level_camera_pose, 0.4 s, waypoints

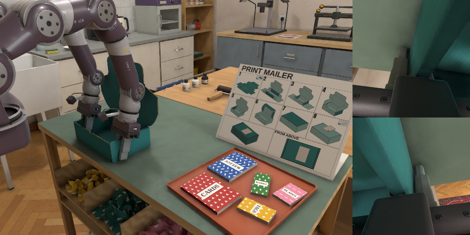R -198 505 820, -22 95 -22, 70 0 -71, 17. L -372 505 996, -22 95 -22, 70 0 -71, 17. Base. Camera 524, -1 41 91, 100 2 0
R451626455478595478570500429017 L407626499478595478570500429017 B500500500

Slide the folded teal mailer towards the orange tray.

R450620455493600493570500429019 L407621498493599493570500429033
